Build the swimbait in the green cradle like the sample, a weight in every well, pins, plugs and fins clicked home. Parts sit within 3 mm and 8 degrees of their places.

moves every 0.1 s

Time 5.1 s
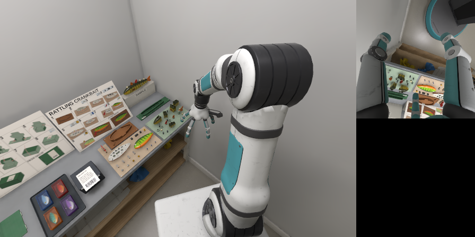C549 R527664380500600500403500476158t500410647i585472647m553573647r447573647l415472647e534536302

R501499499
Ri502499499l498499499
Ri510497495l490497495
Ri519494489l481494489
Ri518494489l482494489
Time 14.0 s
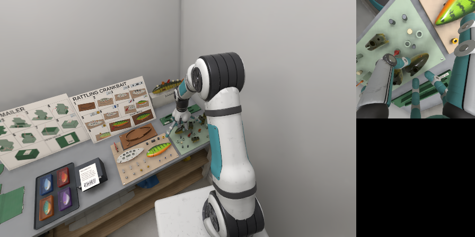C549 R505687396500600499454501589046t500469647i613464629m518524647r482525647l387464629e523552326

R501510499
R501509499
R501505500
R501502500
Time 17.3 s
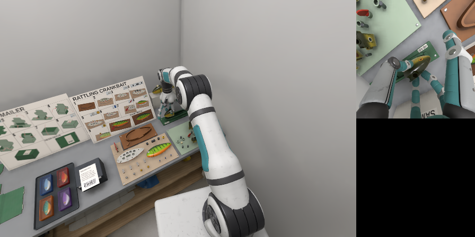C549 R487683426507599487453514587027t500478647i590471645m512517646r487518646l410471645e512580345

hold
hold
hold
hold
Rt500514493r503489495
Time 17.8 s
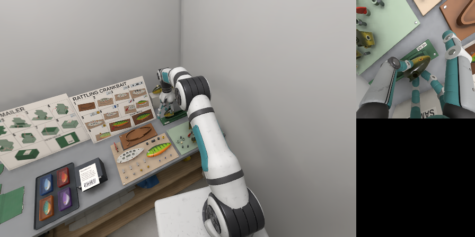C549 R486684427507599488453514587027t500478647i589471645m512517646r487518646l411471645e512580345

R501502500
R500506500499500499500
R500508500
R500506500
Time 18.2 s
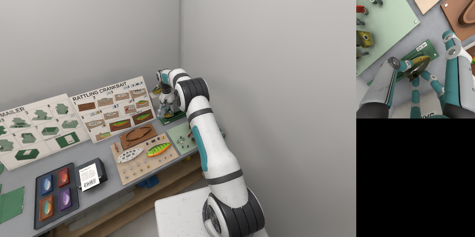C549 R486686427508599487454515587027t500478647i589471645m512517646r487518646l411471645e511583346

R501502500
R500501501
R500502501502500501500
R502501498505500503500
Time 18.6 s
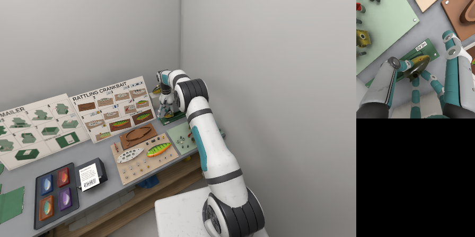C549 R486688427507599488453514587027t500478647i589471645m512517646r487518646l411471645e511584347

R503501496508500505500
R503503495509500505500
R503505496507500503500m497490495r502489495
R502505497503500502500
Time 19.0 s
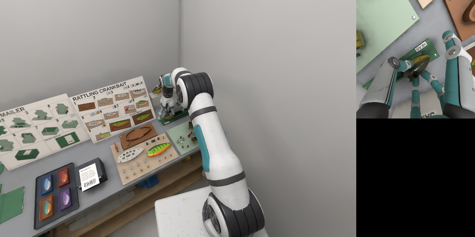C549 R486689426502600499453502588027t500478647i589471645m512517646r487518646l411471645e513575343

R502504499
R501502500
R501500499
R502499500
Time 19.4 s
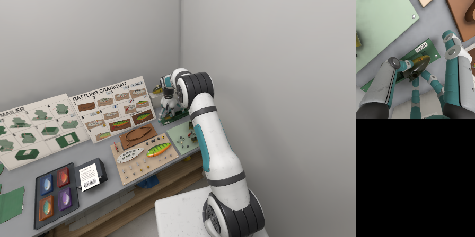C549 R487691426501600499453501588027t500478647i589471645m512517646r487518646l411471645e513576343

hold
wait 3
Rt500508497m499495498r501494498
Rt500499500m500499500r500499500
Rm500501500r500501500
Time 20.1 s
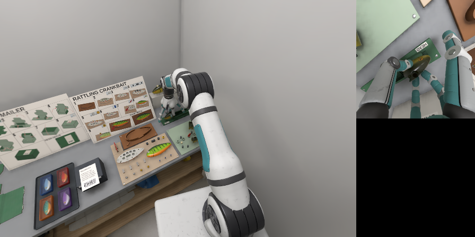C549 R487691426501600499453501588029t500476647i589471645m513517646r487518647l411471645e514576343

Rm501501500r499501500
Rt500500499
Rm501501500r499501500
Rt500496500m503503500r497503500
Rt500496500
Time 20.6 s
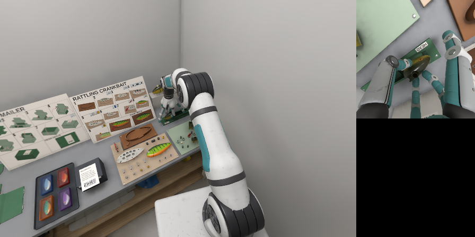C549 R487691426501600499453501588035t500473647i589471645m514520646r485521647l411471645e514576343

Ri504499498m502503500l496499498
Rt500499500i513496492l487496492
R502493499i518494489l482495489
R502483499i515495490m501501500l485495490
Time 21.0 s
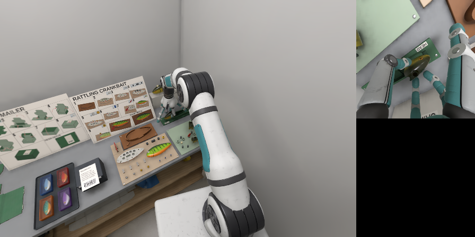C549 R487689426501600499453501588040t500471647i604466637m516522646r484523647l396466637e514575343

R504476498500495500500t500497500i511497492m503503500r498503500l489497491
R510475497501487499500m503504500l495498495
R519478495501480498500i504499496
R528482492501474497500i503499497l494498494
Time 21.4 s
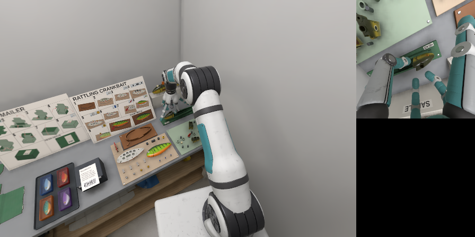C549 R493679425503600501434501575047t500469647i611464631m519525646r482525647l392465634e516568339

R534487491501470497500l493498494
R537490490500470497500
R538492490500470497500l496499496
R538494490500470496500
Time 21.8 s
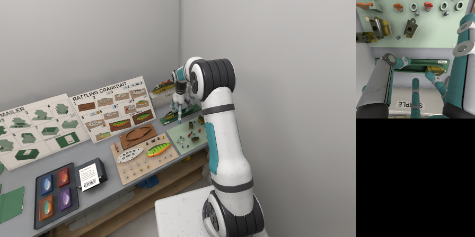C549 R509676421506600504407504538047t500468647i613464629m519526646r482525647l389464630e522560334

R538495490499469496500
R538497490499469496500l498499498
R538499490499470495500
R537501490499470495500l496499496
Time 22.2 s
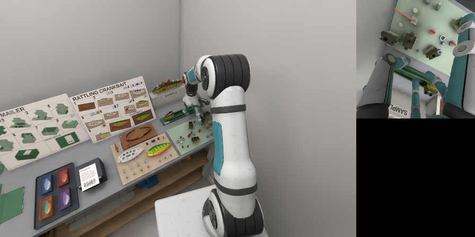C549 R525675417511599506401511492047t500468647i613464629m519526646r482525647l389464631e529555330

R536503490499470495500l498499497
R533507490498472495500
R525510493498476496500l498499498
R515512496499482497500l498499498
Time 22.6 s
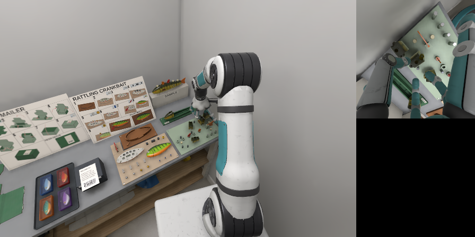C549 R537679414514599509413516454047t500468647i613464629m519526646r482525647l390464632e533553329

R508510497499489497500
Rl497499497
R501500499500499500500
hold
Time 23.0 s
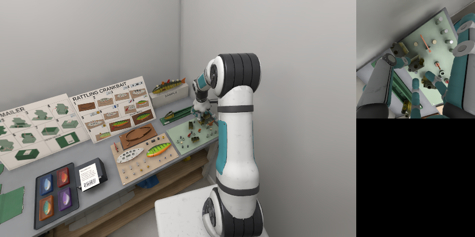C549 R539681413515599509416517448047t500468647i613464629m519526646r482525647l389464631e534553329

hold
R500506499
R500513499501500500500
R500516499
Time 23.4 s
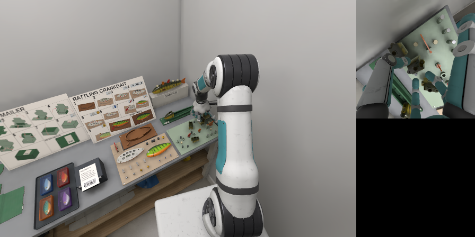C549 R539685413515598509416517448047t500468647i613464629m519526646r482525647l389464631e534555331

R500515499
R501513499
R501511499
R501507499
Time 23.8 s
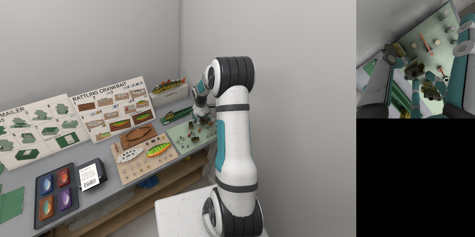C549 R539691413515598509416517448047t500468647i613464629m519526646r482525647l389464631e533557334

R500503500
hold
hold
Rt500502500m499499500r501498500l498500498
Rt500505500m497496500r503496500
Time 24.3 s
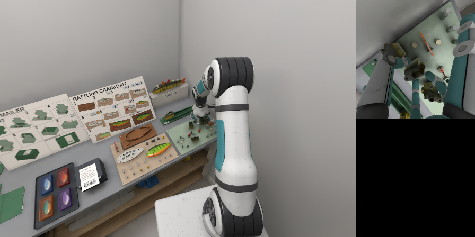C549 R538691413515598510416518448045t500470647i613464629m519525646r482525647l389464631e533558334

Rt500505500r503496500
Rt500505500m497496500r503496500
Rt500505500m497496500r503496500
Rt500505500m497496500r503496500
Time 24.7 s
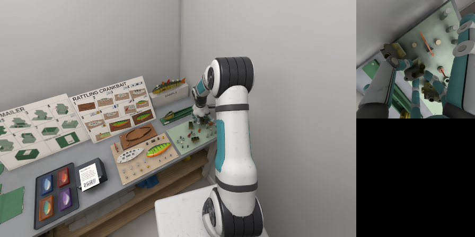C549 R538691413515598510416518448035t500475647i613464629m515521647r485521647l390464632e533558334

Rt500501500m497496500r502498500
Rt500503498m499498499r502497498
R501500499t500509496i497501503m497495497r504494497l499500499
Rt500514493i494502505m495493495r506491495l502501502
Rt500514493m494491495r506490495l505501504
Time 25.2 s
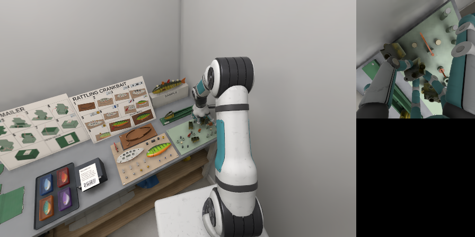C549 R539691413515598510416518448030t500477647i610464632m513519646r487519647l391465633e533558334

Ri494502505r506489494l506502505
Ri494502505l506502505
Ri494502505l505502504
Ri494502504r505489495
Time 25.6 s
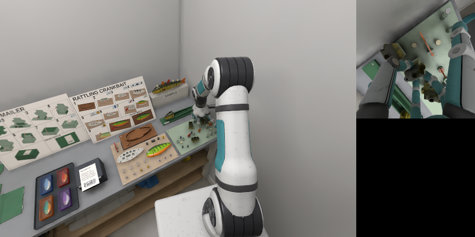C549 R539691413515598510416517448029t500478646i603467638m513519646r488519646l398467638e533558334

R500497499i494502504
R496488501
R492479503500502500500i495501503m496490496l501500501
R488480505502510502500
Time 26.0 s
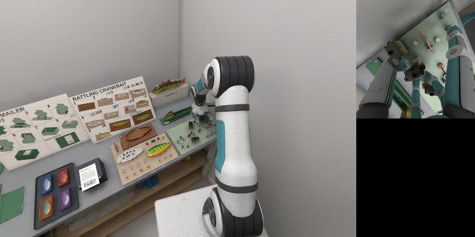C549 R537687414515598509416518449029t500478646i597469642m513519646r488519647l400468640e533556332

R485486506503521504500
R486492506504529505500
R489495505505534506500i498501501m496490495r504488494
R492497504505536507500
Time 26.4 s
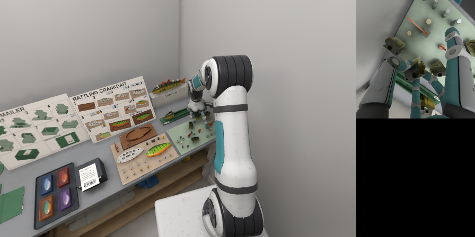C549 R531683417512599510402513488029t500478646i594469643m513519646r488519647l400468640e531556332

R493497504505537508500
R493497503504537508500i498501501m497490495
R493497502504537507500
R494498502503537507500
